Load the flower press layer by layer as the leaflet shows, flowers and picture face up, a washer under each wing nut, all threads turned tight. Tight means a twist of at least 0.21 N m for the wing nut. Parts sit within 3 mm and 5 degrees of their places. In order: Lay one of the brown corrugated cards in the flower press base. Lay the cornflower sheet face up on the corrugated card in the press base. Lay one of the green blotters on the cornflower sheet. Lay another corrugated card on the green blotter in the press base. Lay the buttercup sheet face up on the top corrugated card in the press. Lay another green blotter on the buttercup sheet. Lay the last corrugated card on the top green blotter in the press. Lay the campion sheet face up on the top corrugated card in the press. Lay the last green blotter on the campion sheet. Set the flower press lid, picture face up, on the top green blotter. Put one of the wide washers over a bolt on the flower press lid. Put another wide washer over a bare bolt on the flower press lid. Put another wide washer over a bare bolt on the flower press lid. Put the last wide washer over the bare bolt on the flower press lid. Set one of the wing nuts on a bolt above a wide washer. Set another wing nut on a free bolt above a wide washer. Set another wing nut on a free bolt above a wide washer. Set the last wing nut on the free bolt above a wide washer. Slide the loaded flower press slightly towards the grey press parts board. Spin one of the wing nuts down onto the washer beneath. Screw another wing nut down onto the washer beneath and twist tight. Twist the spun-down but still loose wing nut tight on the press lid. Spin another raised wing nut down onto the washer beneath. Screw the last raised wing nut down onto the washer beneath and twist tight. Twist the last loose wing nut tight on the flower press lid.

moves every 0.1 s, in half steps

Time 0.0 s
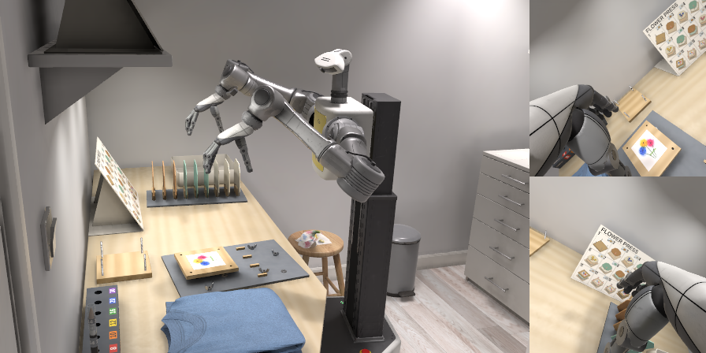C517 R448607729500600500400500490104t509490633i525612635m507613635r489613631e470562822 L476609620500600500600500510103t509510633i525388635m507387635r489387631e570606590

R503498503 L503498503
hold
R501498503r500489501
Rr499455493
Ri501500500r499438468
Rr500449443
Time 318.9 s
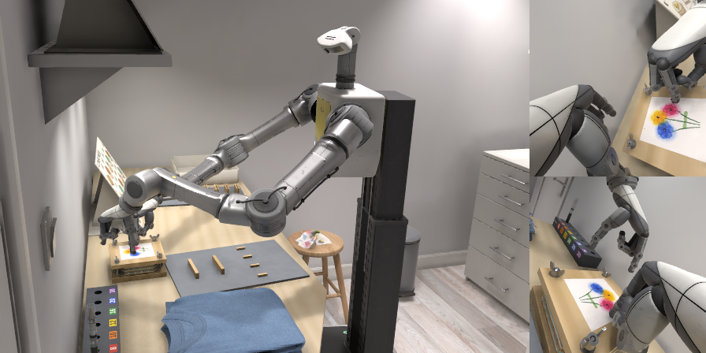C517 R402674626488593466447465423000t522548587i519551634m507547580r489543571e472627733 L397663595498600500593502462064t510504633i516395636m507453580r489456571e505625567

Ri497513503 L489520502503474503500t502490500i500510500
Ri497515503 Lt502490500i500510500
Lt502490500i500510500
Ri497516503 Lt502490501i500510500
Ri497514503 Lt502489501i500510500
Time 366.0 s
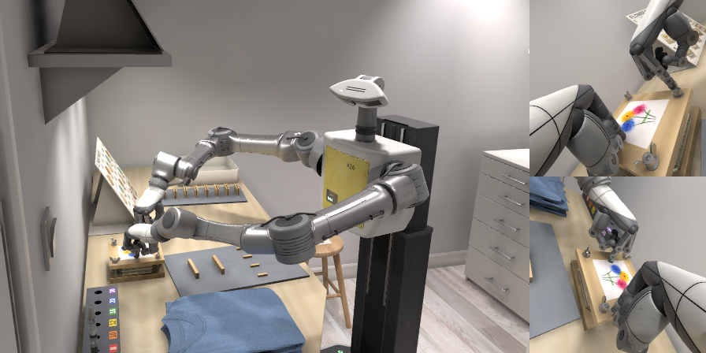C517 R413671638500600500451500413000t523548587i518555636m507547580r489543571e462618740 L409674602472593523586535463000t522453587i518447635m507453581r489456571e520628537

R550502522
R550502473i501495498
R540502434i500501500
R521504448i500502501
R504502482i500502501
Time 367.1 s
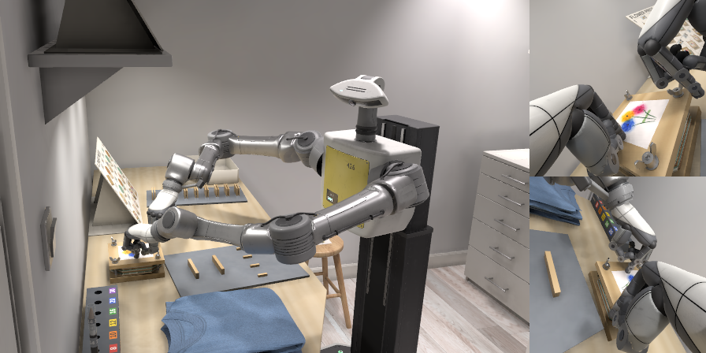C517 R424672631500600500451500413000t522548587i519551634m507547580r489543571e462621738 L409674602472593523586535463000t522453587i518447635m507453581r489456571e520629537

hold
R492502497
R474502491
R452502485
R449504488
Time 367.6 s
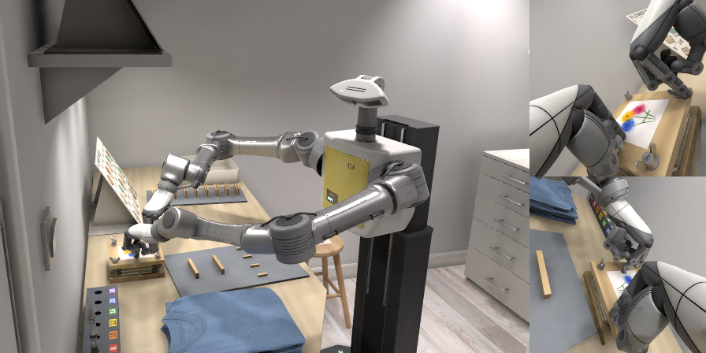C517 R421672630500600500451500413000t522548587i519551634m507547580r489543571e460622735 L409674602472593523586535463000t522453587i518447635m507453581r489456571e520629537

R458502498
R468502508
R471502517
R477502528
R488502534e512484526
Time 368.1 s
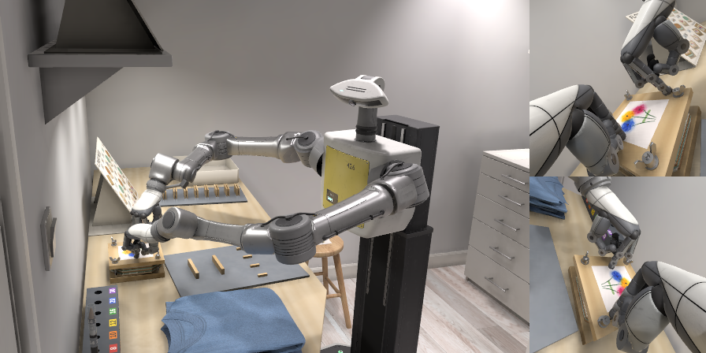C517 R411672631500600500451500413000t522548587i519551634m507547580r489543571e459621734 L409674602472593523586535463000t522453587i518446635m507453581r489456571e520629537

R504504536
R518504532
R537504532
R550502526
R550500479
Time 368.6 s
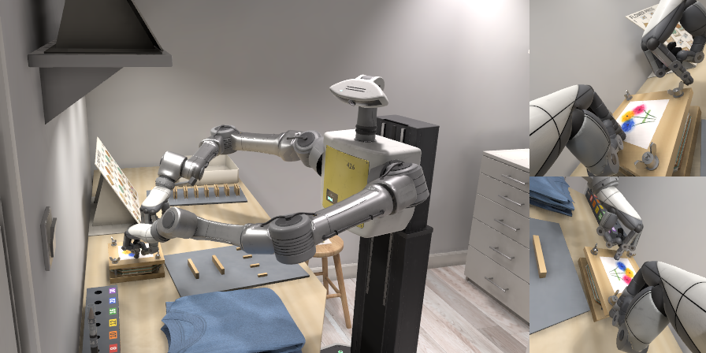C517 R418672641500600500451500413000t523548587i519551634m507547580r489543571e465617744 L409674602472593523586535463000t522453587i518447635m507453581r489456571e520628537

R536502434
R497504435
R462504463
R452502485
R458502498
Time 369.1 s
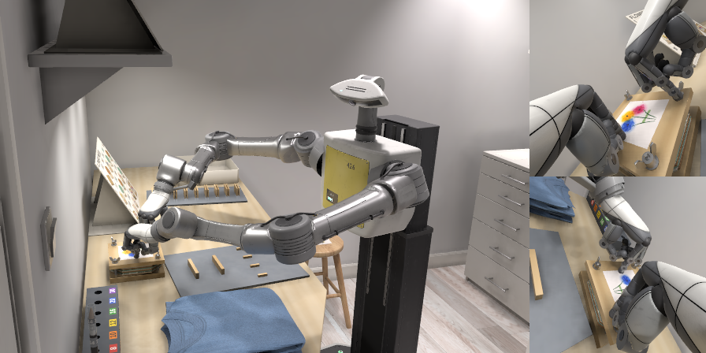C517 R417672629500600500451501413000t523548587i519551634m507547580r489543571e459622734 L409674602472593523586535463000t522453587i518447635m507453581r489456571e520628537

R465500509
R470502519
R479502529
R488502534
R502502535
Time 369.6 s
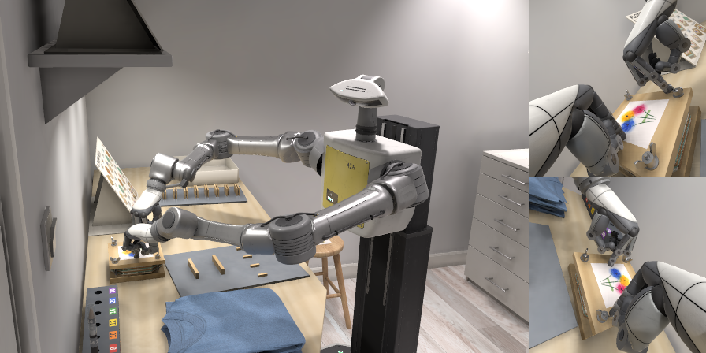C517 R411672634500600500451500413000t523548587i518552635m507547580r489543571e460620736 L409674602472593523586535463000t522453587i518446635m507453581r489456571e520629537

R518504532
R537504532
R548504526e523484538
R550502479e500500500
R538502435
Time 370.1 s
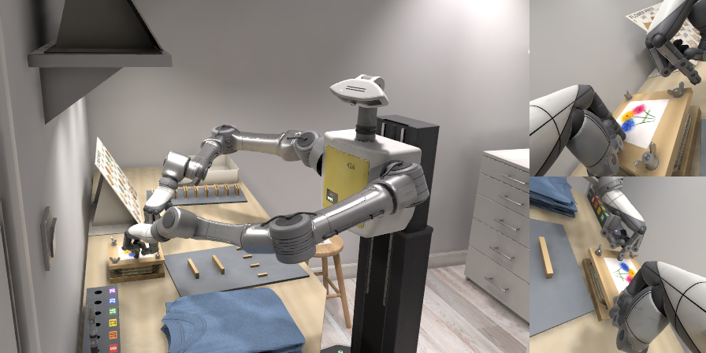C517 R421672638500600500450500413000t522548587i519551634m507547580r489543571e464618743 L409674602472593522586535463000t522453587i518446635m507453581r489456571e520628537

R497502435
R460502463
R452502487
R460502499
R468502508
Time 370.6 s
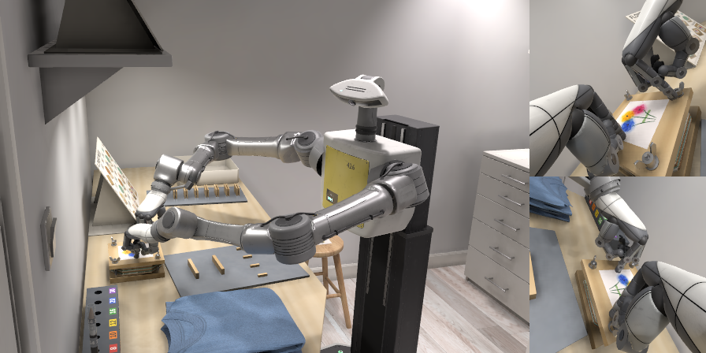C517 R416672629500600500451500413000t523548587i519551634m507547580r489543571e459621733 L409674602472593523586535463000t522453587i518447635m507453581r489456571e520628537

R471502517
R477502528
R487502536
R502502535 L497538501
R518504532
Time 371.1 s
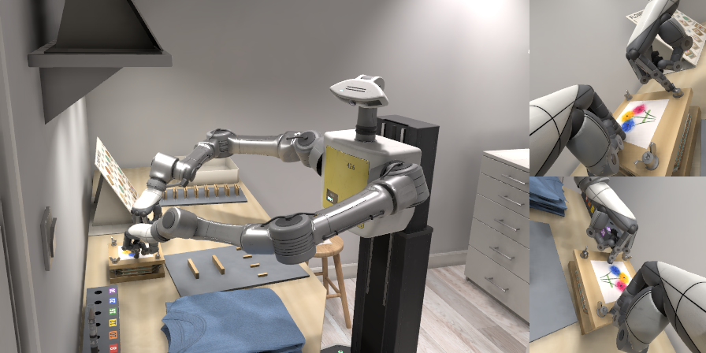C517 R411672636500600500451500413000t523548587i518553635m507547580r489543571e461620737 L409674602472593523586535463000t522453587i518446635m507453581r489456571e520629537

R537502532
R550502526
R549502481
R536504434
R497504435 Li498487502
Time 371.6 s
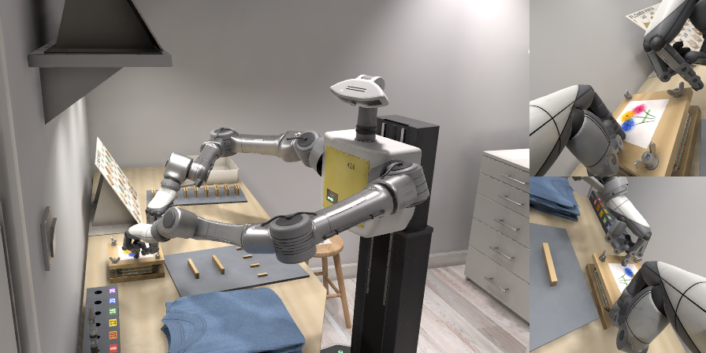C517 R423672634500600500451500413000t523548587i519551634m507547580r489543571e462621740 L409674602472593523586535463000t522453587i518446635m507453581r489456571e520629537

R462502463e477506458
R452500487e484494473
R458500498
R467502509
R472502518 Li498487502
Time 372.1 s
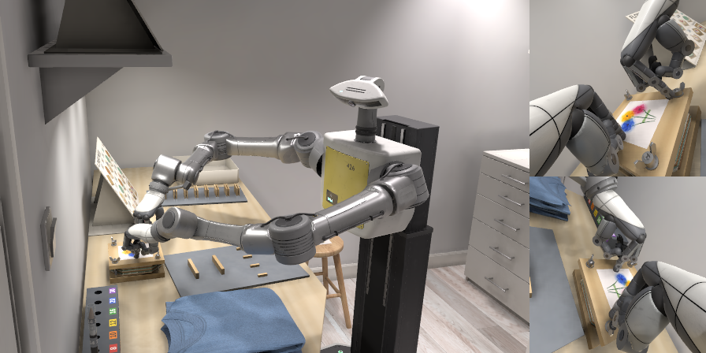C517 R413672630501600500451500413000t522548587i519550634m507547580r489543571e459621733 L409674602472593523586535463000t522453587i518446635m507453581r489456571e520629537

R477502528
R488502534
R502502535
R518504532
R537504534
